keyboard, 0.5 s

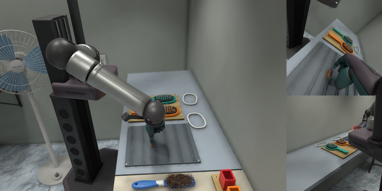R 4 603 696, 0 100 0, 6 0 100, 20, tips 15 23 125, 15 71 126, 6 44 74, -10 40 66, -21 39 60. Base. Camera 647, -3 49 87, 100 6 0

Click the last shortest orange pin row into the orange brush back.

> a1 f12 x2
